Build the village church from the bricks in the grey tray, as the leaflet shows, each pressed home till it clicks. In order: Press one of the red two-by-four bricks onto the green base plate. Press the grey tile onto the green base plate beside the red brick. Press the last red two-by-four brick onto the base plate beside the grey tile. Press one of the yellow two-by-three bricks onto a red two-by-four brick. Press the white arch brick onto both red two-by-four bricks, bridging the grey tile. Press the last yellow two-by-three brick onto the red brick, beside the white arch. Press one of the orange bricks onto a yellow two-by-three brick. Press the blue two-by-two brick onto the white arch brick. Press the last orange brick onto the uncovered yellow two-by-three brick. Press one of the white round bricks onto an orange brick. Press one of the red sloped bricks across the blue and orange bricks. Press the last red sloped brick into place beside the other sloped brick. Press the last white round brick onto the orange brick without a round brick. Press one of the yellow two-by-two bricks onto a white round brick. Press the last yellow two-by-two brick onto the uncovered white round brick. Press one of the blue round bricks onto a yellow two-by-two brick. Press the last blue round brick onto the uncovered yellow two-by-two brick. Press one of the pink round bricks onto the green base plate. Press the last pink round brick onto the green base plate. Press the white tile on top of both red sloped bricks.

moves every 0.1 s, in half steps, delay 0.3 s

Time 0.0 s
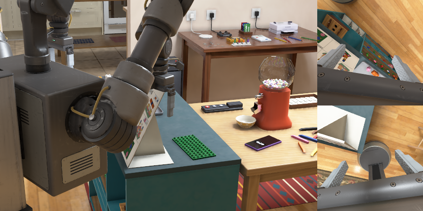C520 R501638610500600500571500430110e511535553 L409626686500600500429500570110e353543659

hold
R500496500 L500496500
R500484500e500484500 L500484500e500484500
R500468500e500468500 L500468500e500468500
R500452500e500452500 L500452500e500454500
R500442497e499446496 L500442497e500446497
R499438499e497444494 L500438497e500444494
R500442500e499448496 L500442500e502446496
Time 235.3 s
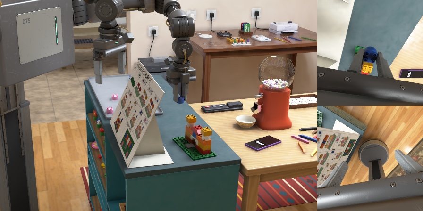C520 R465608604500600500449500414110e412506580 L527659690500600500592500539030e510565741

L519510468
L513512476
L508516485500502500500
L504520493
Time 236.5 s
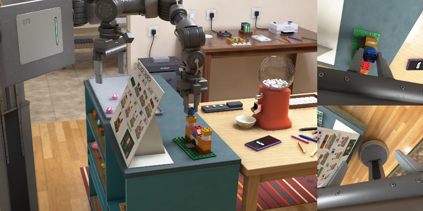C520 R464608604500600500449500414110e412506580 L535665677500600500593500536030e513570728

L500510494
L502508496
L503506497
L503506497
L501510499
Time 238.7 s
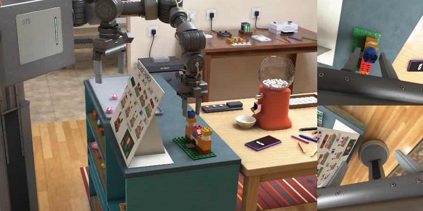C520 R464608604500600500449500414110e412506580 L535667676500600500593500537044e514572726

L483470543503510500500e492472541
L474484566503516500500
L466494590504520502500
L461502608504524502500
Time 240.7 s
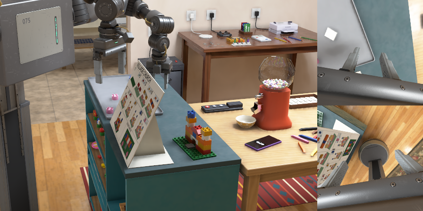C520 R464608604500600500449500414110e412505579 L503670765504599511594500466047e464580800

L457516618504528499500
L455518619504528499500
L457516620504530496500
L457516620504530496500e405504513
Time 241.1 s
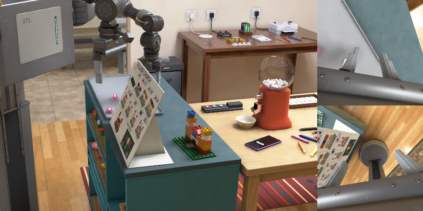C520 R464608604500600500449500414110e412505579 L495673788507599513586500450047e443580808

L455516619504530496500
L457518618504528496500
L457516618504528496500
L458516619504528496500e453500500
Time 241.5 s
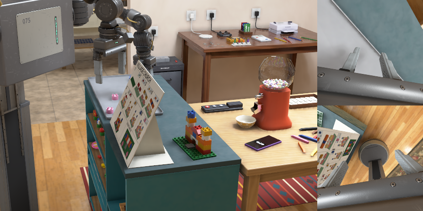C520 R464608604500600500449500414110e412505579 L487676810511598513576500434047e426580811

L457516618504528496500e463500499
L457516618503528494500e479502501
L458516616502528496500e493506498
L460516612502528496500
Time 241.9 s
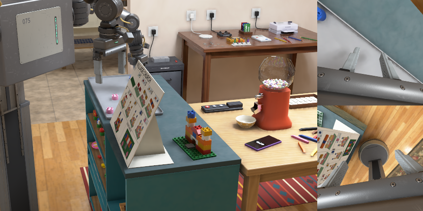C520 R464608604500600500449500414110e412505579 L480679832516598513563500422047e417580812

L465514599504526496500
L469512587504522496500
L477508566503516497500
L483506549501512499500
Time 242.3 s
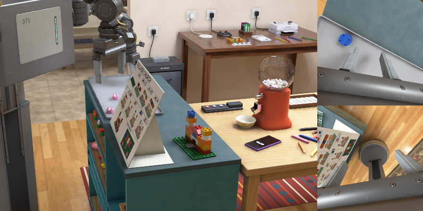C520 R464608604500600500449500414110e412505579 L472682853521597510548499412047e417581811

L488504531
L492502521501504499500
hold
hold
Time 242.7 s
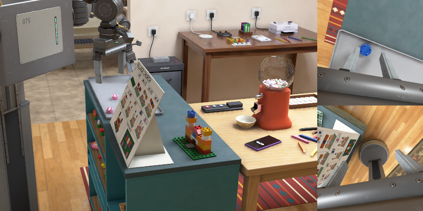C520 R464608604500600500449500414110e412505579 L468684864523597509540500408047e422584811

hold
hold
hold
L499518499
L500536497500502500500
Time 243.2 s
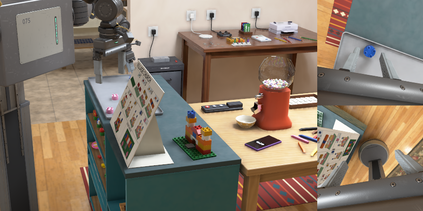C520 R464608604500600500449500414110e412505579 L468684865523597510539500408047e422584811

L501546499
L501542499e513546493
L500526500e507534496
Le501518499
hold
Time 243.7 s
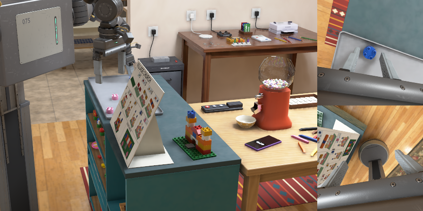C520 R464608604500600500449500414110e412505579 L468690865523597509538500408047e425591810

L499498499500500500460
L499500499500500500460
L500500500500500500460
L500500500500500500468
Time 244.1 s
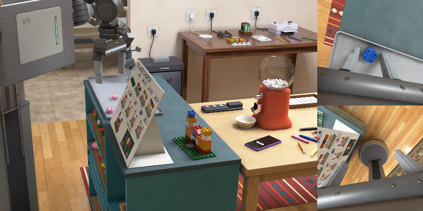C520 R464608604500600500449500414110e412506579 L468692865523597509538500408047e425593810

hold
hold
hold
hold
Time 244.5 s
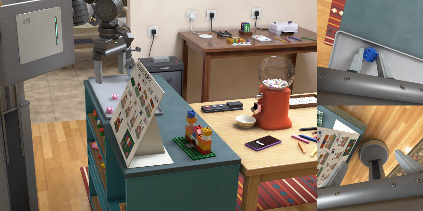C520 R464608604500600500449500414110e412506579 L468692865523597509538500408030e425593810

L500480500
L501462499
L503450494
L508452482
L518458461500498500500
L530464441
L542470419500496500500
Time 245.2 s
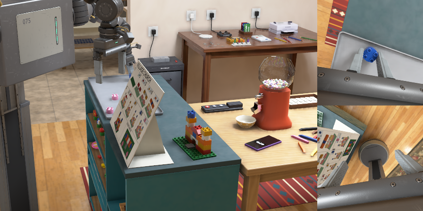C520 R464608604500600500449500414110e412506579 L468686864523597510539500408030e421586811

L551474402499496501500e477484499
L557478391500494500500
L559482387
L559486387500496500500
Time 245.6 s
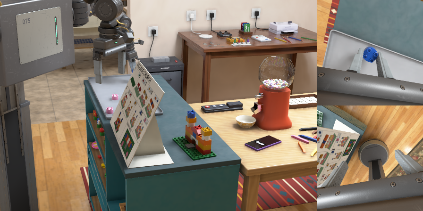C520 R464608604500600500449500414110e412506579 L474680852523597510540500408030e416580811

L559488384497496500500e528504501
L560488386497494500500e538510500
L560488386e544508500
L560486386500494500500e559502499
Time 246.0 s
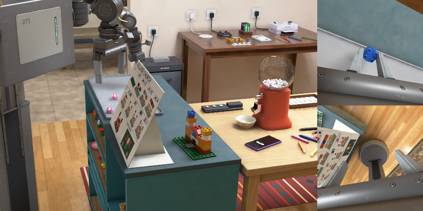C520 R464608604500600500449500414110e412505579 L485676832523597511543501410030e417580812

L557486386e572502495
L557486386500494500500e581498492
L559486387e591502486
L560486386500494500500e602500480
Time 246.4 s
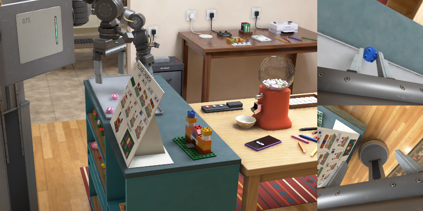C520 R464608604500600500449500414110e412505579 L496674810522597512546500411030e427581811

L560486386
L557488386499494501500
L557486386
L557486386500494500500
